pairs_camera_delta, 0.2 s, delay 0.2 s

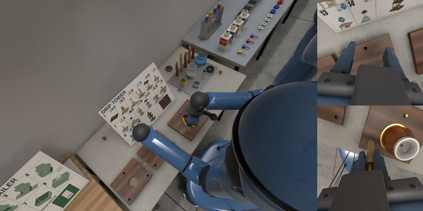R 162 88 895, -1 48 88, 16 -87 47, 18. L -70 153 916, 0 19 98, 93 -36 7, 61. Base. Camera 988, -12 -49 -86

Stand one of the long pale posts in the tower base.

R: position x=+1 y=+7 z=+13 grip=-18 | L: position x=+0 y=+0 z=+0 | base forward=+0 left=+0 turn_left=+0.0
